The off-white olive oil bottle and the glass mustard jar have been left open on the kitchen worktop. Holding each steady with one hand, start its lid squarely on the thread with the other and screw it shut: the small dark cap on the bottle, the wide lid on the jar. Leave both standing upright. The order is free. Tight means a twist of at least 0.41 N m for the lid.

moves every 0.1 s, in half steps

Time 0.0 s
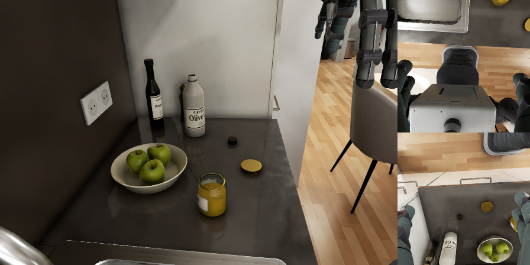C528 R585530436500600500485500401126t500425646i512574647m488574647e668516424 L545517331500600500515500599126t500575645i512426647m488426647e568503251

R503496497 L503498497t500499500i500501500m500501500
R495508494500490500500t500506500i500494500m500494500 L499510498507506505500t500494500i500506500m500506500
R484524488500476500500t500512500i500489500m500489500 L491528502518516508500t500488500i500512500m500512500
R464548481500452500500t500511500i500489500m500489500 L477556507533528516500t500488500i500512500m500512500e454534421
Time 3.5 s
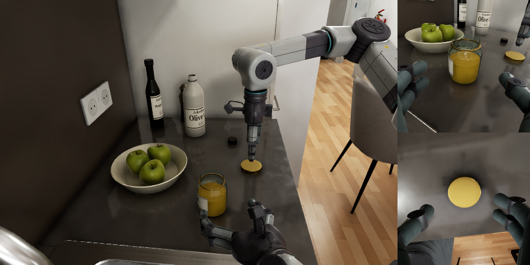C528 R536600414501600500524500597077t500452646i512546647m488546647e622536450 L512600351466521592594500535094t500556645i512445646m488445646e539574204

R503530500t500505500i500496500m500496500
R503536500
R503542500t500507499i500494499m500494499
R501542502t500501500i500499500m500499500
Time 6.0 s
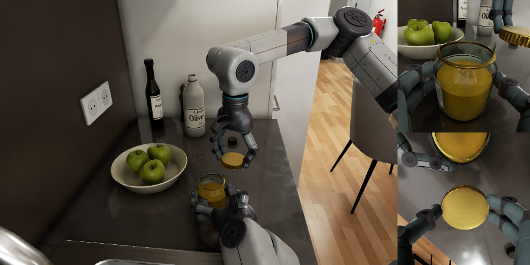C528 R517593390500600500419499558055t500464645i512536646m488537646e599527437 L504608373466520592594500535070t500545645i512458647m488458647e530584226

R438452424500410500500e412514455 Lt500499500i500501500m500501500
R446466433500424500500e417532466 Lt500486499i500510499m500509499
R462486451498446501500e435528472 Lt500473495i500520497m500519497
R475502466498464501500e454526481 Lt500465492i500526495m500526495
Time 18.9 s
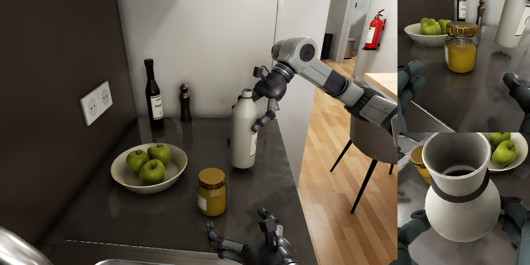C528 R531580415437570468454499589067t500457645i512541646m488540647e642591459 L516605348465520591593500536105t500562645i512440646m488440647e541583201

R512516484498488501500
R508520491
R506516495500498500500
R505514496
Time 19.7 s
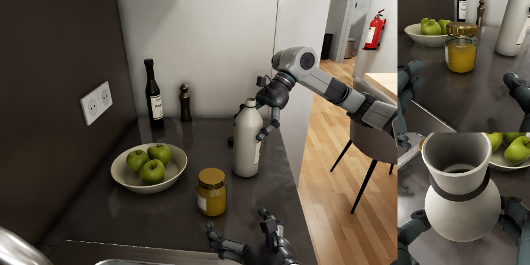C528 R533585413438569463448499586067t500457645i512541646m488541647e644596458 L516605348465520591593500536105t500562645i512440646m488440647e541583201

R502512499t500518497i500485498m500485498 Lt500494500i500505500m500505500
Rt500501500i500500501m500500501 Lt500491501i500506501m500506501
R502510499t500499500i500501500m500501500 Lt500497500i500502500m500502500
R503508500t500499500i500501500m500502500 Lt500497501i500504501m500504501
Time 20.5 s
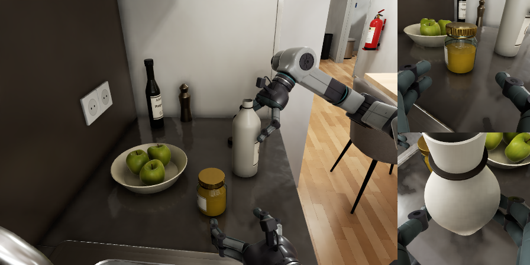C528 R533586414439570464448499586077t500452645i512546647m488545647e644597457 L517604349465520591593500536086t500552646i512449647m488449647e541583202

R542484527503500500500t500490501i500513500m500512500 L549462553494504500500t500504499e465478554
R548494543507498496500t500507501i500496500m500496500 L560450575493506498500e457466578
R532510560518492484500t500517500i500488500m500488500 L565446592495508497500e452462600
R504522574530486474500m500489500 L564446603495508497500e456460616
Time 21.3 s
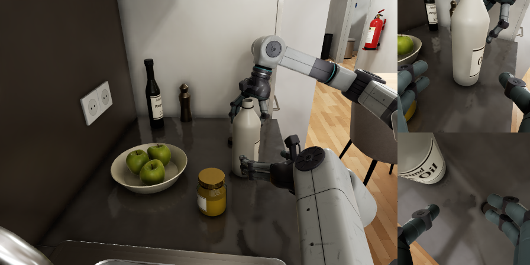C528 R534594439470594482432493573062t500459646i512538647m488537647e635571461 L537589382473529592596501529093t500556645i512445647m488446647e528571238

R453532568535476458500t500504500i500496500m500497500e402374477 L511488522500502500500
R470520545523482472500t500505500
R487510522511490485500t500505500
R497500508t500505499i500496499m500496499
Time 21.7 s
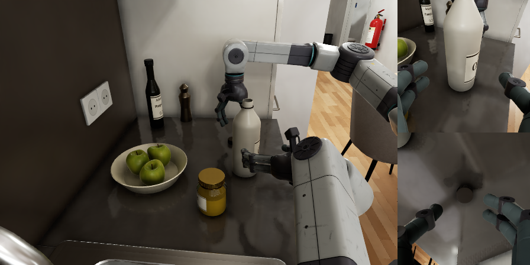C528 R526600453500600500420500560052t500464646i512533647m488533647e621553457 L538587386474529592596500527093t500556645i512445647m488446647e527571242

Rt500502500i500499500m500499500
R503496497501502502500
Rm500502500
Rm500501500
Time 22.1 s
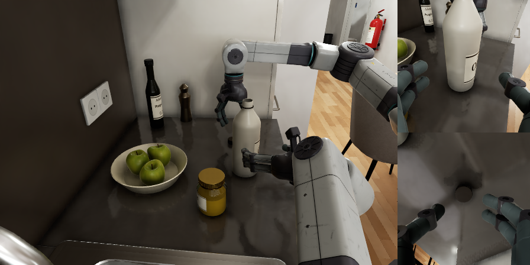C528 R526601453500600500420500560049t500466645i512532647m488532647e620553457 L539587386474529592596500527093t500556645i512445647m488446647e527571242

hold
hold
R502504499t500505500i500495500m500495500
R502514499
R503528497t500505500
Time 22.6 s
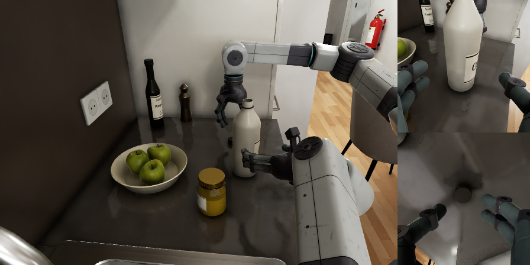C528 R526602453500600500420500560043t500469646i512529647m488529647e620553457 L539587386474529592596500527093t500556645i512445647m488446647e527571242

R503536497t500504499i500497499m500497499
R503540497t500501500i500499500m500499500
R502540499
R502532499
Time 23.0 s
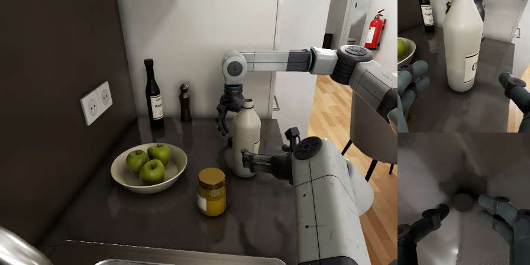C528 R526610453500600500420500560039t500472645i512527646m488527646e621556458 L539587386474529592596500527093t500556645i512445647m488446647e527571242

R503526497t500502500i500498500m500498500
R503516497t500505500i500495500m500495500
R503510497
R502504499t500505500i500495500m500495500
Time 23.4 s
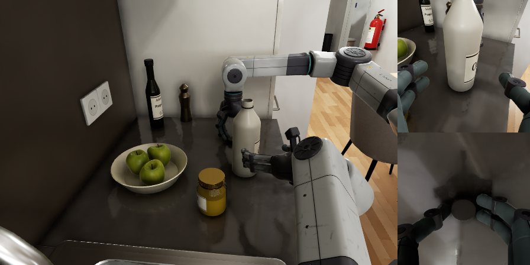C528 R526615453500600500420500560032t500475645i512524647m488524647e621557458 L539587386474529592596500527093t500556645i512445647m488446647e527571242

Rt500505500i500495500m500495500
Rt500505500i500495500m500495500
Rt500499500i500498500m500499500
Rt500504499i500497499m500497499
R503496497t500509497i500495498m500494498
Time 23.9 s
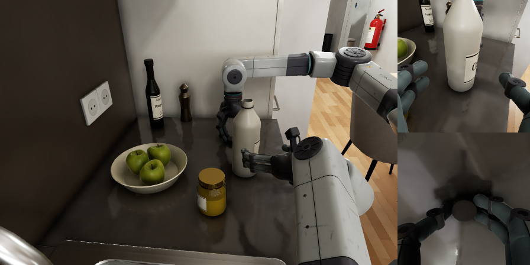C528 R526616453500600500420500560027t500477646i512520647m488521647e621557458 L539587386474529592596500527093t500556645i512445647m488446647e527571242

Rt500513495i500493497m500492497
Rt500511496
Rt500511496i500491497m500491497
hold
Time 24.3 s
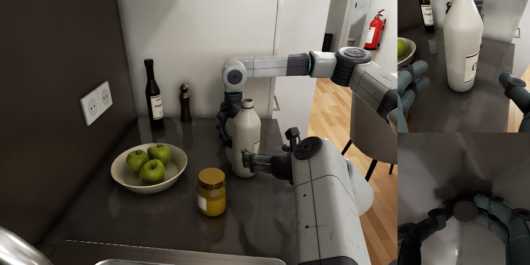C528 R526616453500600500420500560024t500479645i512520646m488521646e621557458 L539587386474529592596500527093t500556645i512445647m488446647e527571242

Ri500491498
L501498502t500497500i500503500m500502500
R502486499 L495500515t500494500m500503500
R502474496 L488502532500498500500t500498500i500502500m500502500e498496534
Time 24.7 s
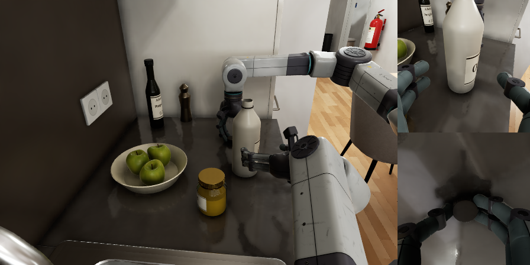C528 R526614453500600500420500560024t500479645i512520647m488521646e621557458 L538588388474529592596500527088t500552645i512447647m488447646e527571243

R502450487500498500500 L481504551t500497500i500501500m500502500
R506430479500496500500 L476504566500500500500t500501500m500501500
R508404464500492500500 L474502571t500501500
R510390448500490500500 L479502567t500499500i500503500m500503500
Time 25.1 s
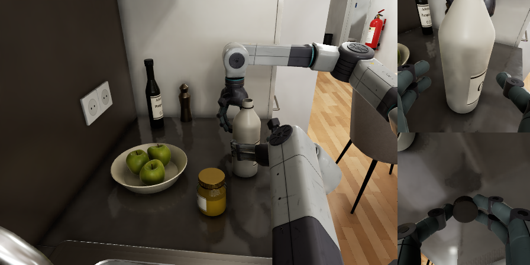C528 R527600448499600500418500557024t500479645i512520647m488520646e621553457 L532589402474530592596500527087t500552645i512448646m488448646e527570254

R513378436500486500500e485456483 L484502557t500496500i500505500m500505500
R513380433500484500500e480454480 L489500542i500505500m500505500
R512380428502484499500e476448476 L494498524t500497500i500505500m500505500
R509382425502484499500 L498496510t500498500i500505500m500505500
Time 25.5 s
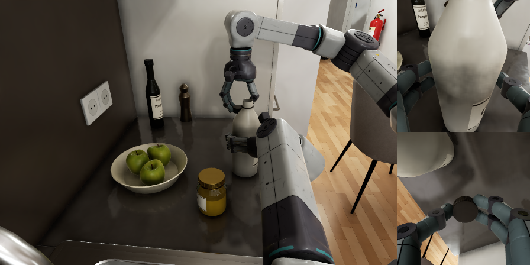C528 R528576435499600501412499548024t500479645i512520647m488520646e619544453 L530590410474529592596500527078t500548645i512453646m488454646e529570263

R509388420500480500500 L501498502t500498500i500505500m500505500
R510392414500478500500 Lt500497500i500505500m500505500
R510410417499480498500 Lt500497500i500505500m500505500
R508432424499482498500 Lt500497500i500505500m500505500
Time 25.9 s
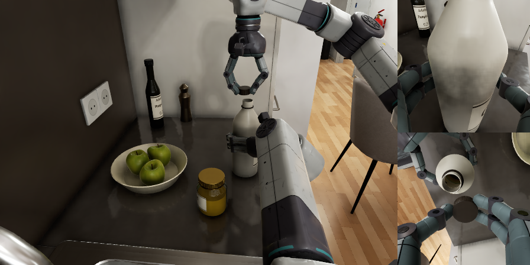C528 R530556418500600500406500535024t500479645i512520647m488520646e614532446 L530590411474529592596500528071t500546645i512458647m488458646e529570264

R507464441500486500500 Lt500501500i500501500m500501500
R505490461500490500500 Lt500488499i500509499m500509499
R504510480 Lt500474496i500519497m500519497
R503514492 Lt500465492i500526495m500526495
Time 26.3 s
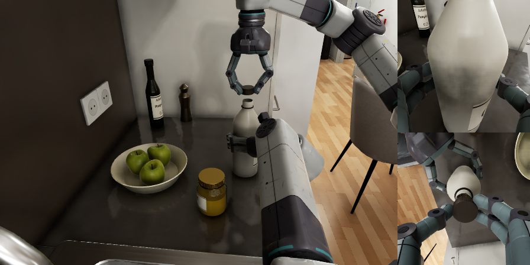C528 R530555412500600500404500529024t500479645i512520647m488520646e613528444 L530590411474529592596500528068t500544645i512459646m488460646e529570264

hold
Lt500465491i500529494m500529494
R502498496
hold
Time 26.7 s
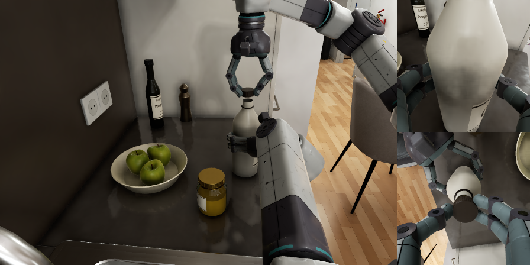C528 R530556412500600500404500530024t500479645i512520647m488520646e613529444 L530590411474529592596500528067t500543645i512459646m488460646e529570264

hold
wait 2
L502496496
hold
hold
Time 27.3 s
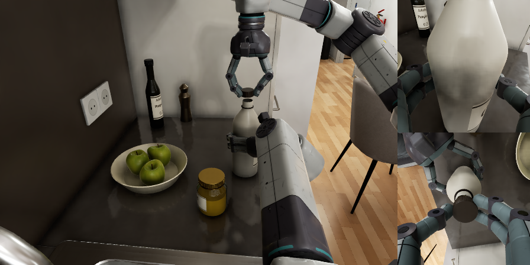C528 R530556412500600500404500530024t500479645i512520647m488520646e613529444 L530590411474529592596500528067t500543645i512460646m488460646e529570264

R503500497
R504504499497500500500
R504510499
R503514497
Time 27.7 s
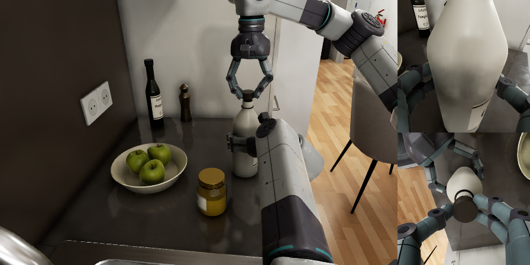C528 R530558412500600499404501530024t500479645i512520647m488520646e613530445 L530590411474529592596500528067t500543645i512460646m488460646e529570264

R502514496
R502508496
R503504497
R503502497
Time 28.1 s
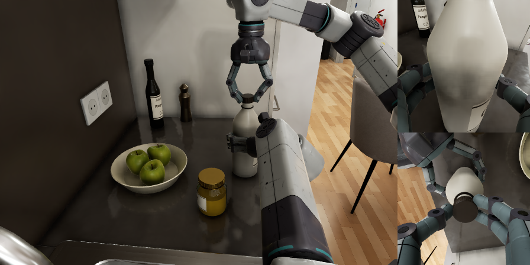C528 R530560412500600499404501530024t500479645i512520647m488520646e613531446 L530590411474529592596500528067t500543645i512460646m488460646e529570264

R503502497
R503502497
hold
hold
hold
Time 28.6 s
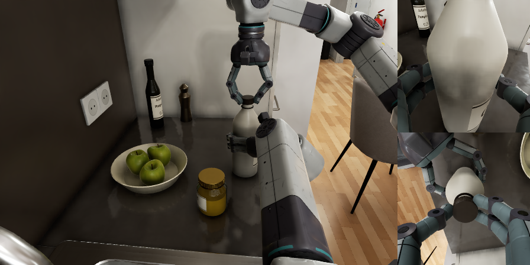C528 R530561412500600499404501530024t500479645i512520647m488520646e614531446 L530590411474529592596500528067t500543645i512460646m488460646e529570264

R502498496500514500500t500518493i500485494m500485495
R502498496500540500500t500527487i500477490m500477491
R502500496500568500500t500530485i500475489m500476490
R502500496502586499500m500476490
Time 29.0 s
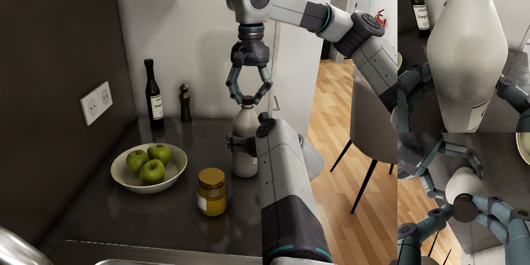C528 R530561411500600499415501553022t500480645i512519646m488519646e614530445 L530590411474529592596500528067t500543645i512460646m488460646e529570264

R502500496502594499500
R500500497502598499500
R500500497500598500500
R500502497500600500500
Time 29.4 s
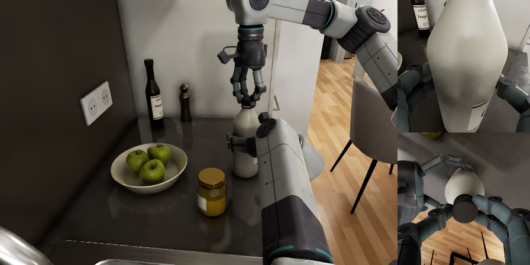C528 R530562411500600499466501594022t500480645i512519646m488519646e616527443 L530590410474529592596500527067t500543645i512459646m488460646e529570264

R500502497499600498500
R500500497499598498500
R499500498500600500500
R499500498502598499500
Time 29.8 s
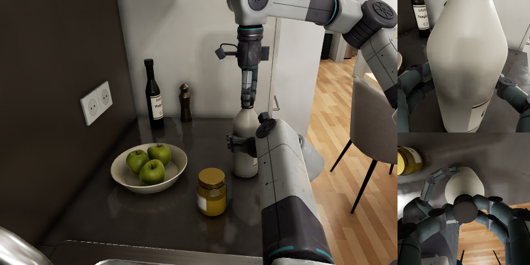C528 R530562411500600499535501594022t500480645i512519646m488519646e618523441 L530590410474529592596500527067t500543645i512459646m488460646e529570264

R500500500499596498500
R500500500499598498500
R500500500500600500500
R502500499500598500500 L503496497
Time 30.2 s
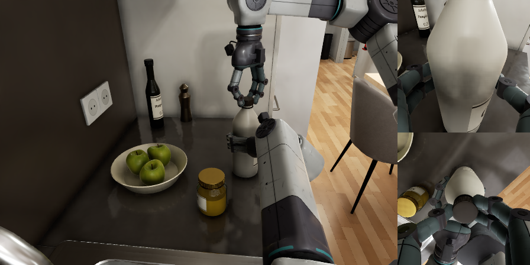C528 R529562412501600499586500551022t500480645i512519646m488519646e619519437 L530590410474529592596500527067t500543645i512459646m488460646e529570264

R502500499500598500500
R502500499502598499500
R502498499502598499500
R502500499500598500500
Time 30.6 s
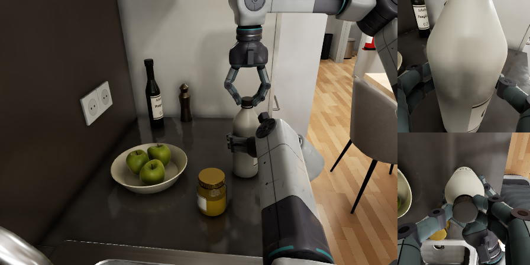C528 R530562412501600499600499493022t500480645i512519646m488519646e621514433 L530590410474529592596500527067t500543645i512459646m488460646e529570264

R503500500500600500500
R503498500500598500500
R503498500502598499500
R503500500502598499500
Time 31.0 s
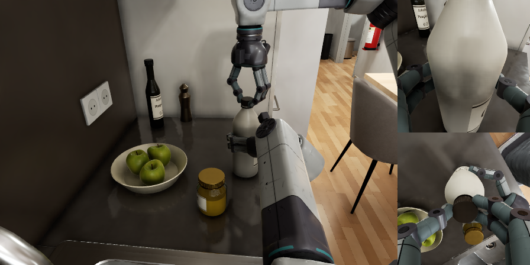C528 R530562412500600498573499431022t500480645i512519646m488519646e624508427 L530590410474529592596500527067t500543645i512459646m488460646e529570264

R504500499502590499500
R503498497501574502500
R503498497501558502500
R502500499500542500500
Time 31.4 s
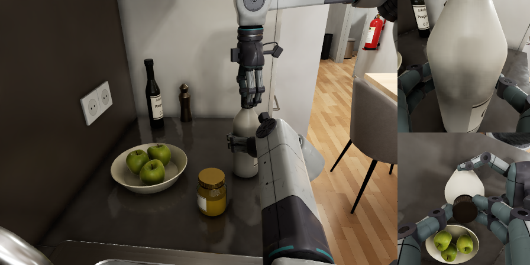C528 R530562412500600499518499402022t500480645i512519646m488519646e625505422 L530590410474529592596500527067t500543645i512459646m488460646e529570264

R502500499502532499500
R502500499502528499500
R503500497500528500500
R503498497500530500500
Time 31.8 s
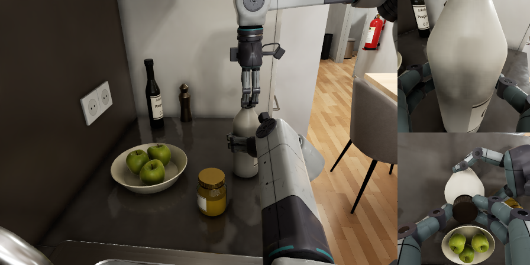C528 R530562412500600498496498400022t500480645i512519646m488519646e625505422 L530590410474529592596500527067t500543645i512459646m488460646e529570264

R502498499502530499500
R502500499502530499500
R503500497501528502500
R503500497501528502500
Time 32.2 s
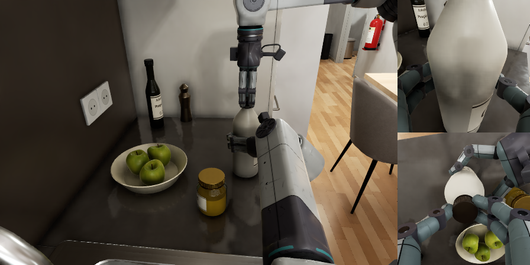C528 R530562412500600498475499403022t500480645i512519646m488519646e625505422 L530590410474529592596500527067t500543645i512459646m488460646e529570264

R503498497502530499500
R502498499502528499500
R502498499500520500500
hold
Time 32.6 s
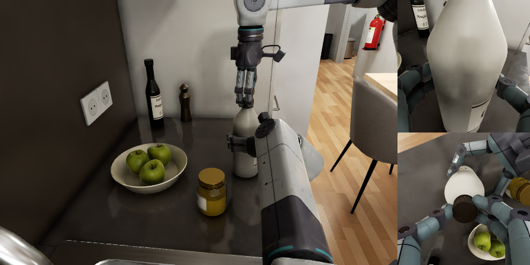C528 R530562412500600499459499409022t500480645i512518646m488519646e625505422 L530590410474529592596500527067t500543645i512459646m488460646e529570264

hold
hold
R503500497502506499500
R503500497502518499500
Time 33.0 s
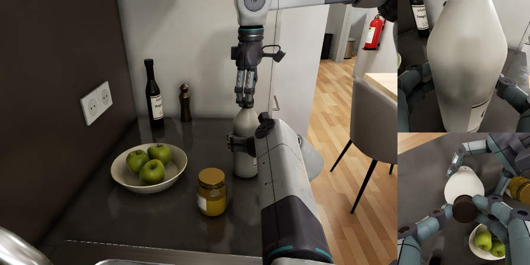C528 R530562412500600499457499410022t500480645i512518646m488520646e625505422 L530590410475529592596500527067t500543645i512459646m488460646e529570264

R503500497502526499500
R502498499500532500500i500477491
R502500499500532500500
R502500499500532500500
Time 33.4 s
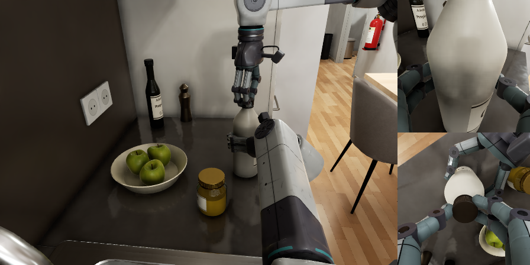C528 R530562412500600498441499419022t500480645i512518646m488520646e625505422 L530590410475529592596500526067t500543645i512459646m488460646e529570264

R503496497500498500500 L503496497500500500500
hold
hold
hold
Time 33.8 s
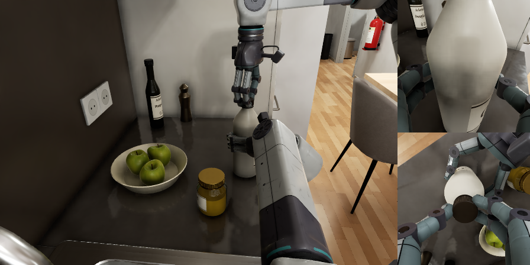C528 R530562412500600498443498418022t500480645i512519646m488520646e625506423 L530590410476530592597500525067t500543645i512459646m488460646e529569263

hold
Rt500526488i500480492m500479492 Lt500471494i500525495m500525495
R502496499t500511496i500491497m500491497 Lt500488499i500511499m500511499
R502494499t500499500i500501500m500500501e488504505 Lt500501500i500499500m500499500
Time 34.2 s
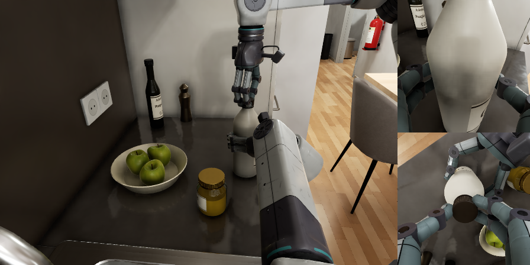C528 R530562412500600498443498418023t500480645i512519646m488520646e625506423 L530590410476530592597500525067t500543645i512459646m488459646e529569264

Rt500499500m500501500e488508511 Lt500501500i500499500
R503492497t500499500i500502500m500501500e488510513 Lt500501500i500498500m500498500
R503490497t500499500i500502500m500502500e488510513 L502498496t500501500i500498500m500498500
R502482496501500502500t500496500i500505500m500504500e489508509 L505496485501496502500t500504500i500496500m500495500
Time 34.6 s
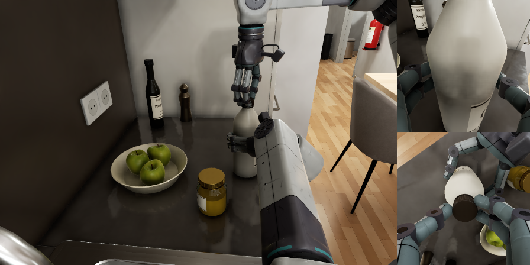C528 R530561412500600498442499418028t500477645i512522646m488522647e625507426 L531590410475530592597500526072t500546645i512456647m488457647e529570264

R502474496504498502500t500489500i500512500m500510500e491508508 L508496469501494502500t500510500i500491500m500490500
R505468496502486506500t500485500i500519500m500514500e493516519 L518492444t500517500i500486500m500486500
R507466496499470508500t500482500i500523499m500518500e496530538 L526490427t500513500i500487500m500487500
R511476498499446514500t500482500i500519500m500519500e505546554 L532488416t500507500
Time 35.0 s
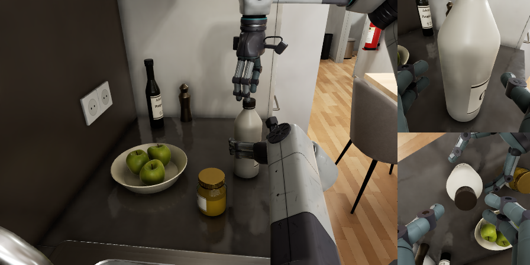C528 R531556412497600499451498413058t500463645i512539647m488535647e625511430 L533589401473529592596500529099t500560645i512444647m488444647e528571255

R516488500500428518500t500481500i500516500m500519500e515552556 L537490417
R518498500504414523500 L533490431
R518500500507408526500m500508499e530548546 L526492448
R517502498510406526500 L517494471
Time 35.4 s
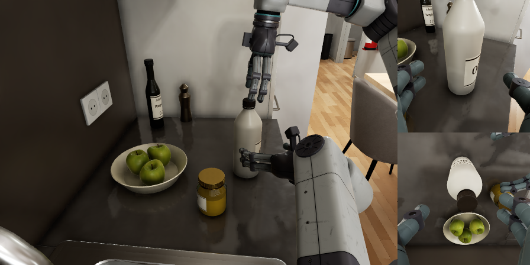C528 R533555412483598495506496400092t500445646i512554647m488553647e631522441 L539587387473529592596501529104t500562645i512441647m488440647e527571243

R518504500515406526500 L509496486
R518506500519406528500 Lt500499500
R518506500522408528500
R520506498528410529500
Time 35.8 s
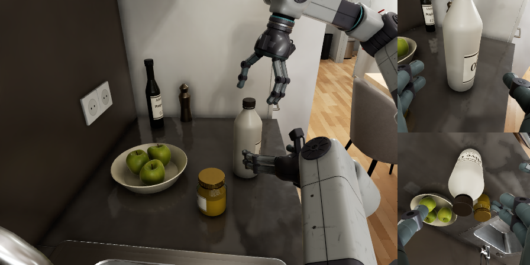C528 R536557413468594491565515425094t500444646i512555647m488555646e637535450 L540587385473529592596500528104t500561645i512441647m488440647e527571242

R520508498531410529500
R521508500535412528500
R521512500539412529500
R521512500542414530500
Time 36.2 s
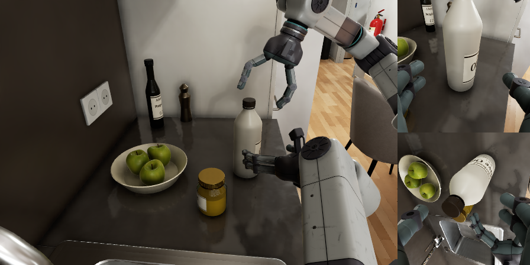C528 R540559413455589489589543483094t500444646i512555647m488555646e640552457 L540587385473529592596500528103t500561645i512441647m488440647e527571242

R523516501545416530500
R523518501548418530500
R523522501550420530500
R525526502555422529500e477614501
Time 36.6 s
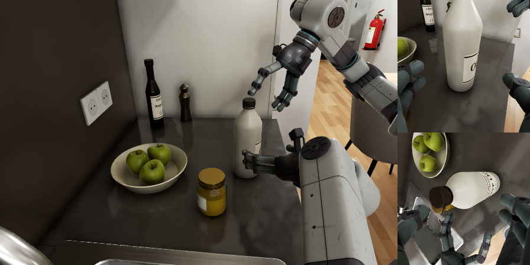C528 R543563414443581488569555548094t500444646i512555647m488555646e637575461 L540587385473529592596500528103t500561645i512441647m488440647e527571242

R527530503558424529500e481620493
R528538505560428529500e483628480
R531542505560430532500
R532550504560436532500e507636454
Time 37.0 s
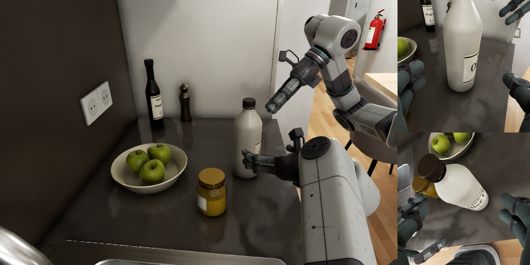C528 R548571415432573488521534592094t500444646i512555647m488555646e633602457 L540587385473529592596501528103t500561645i512441647m488440647e527571242

R531554502558444529500e537618449
R527548503548456524500e553590451
R521534503534470518500e541568459
R511518501518486508500
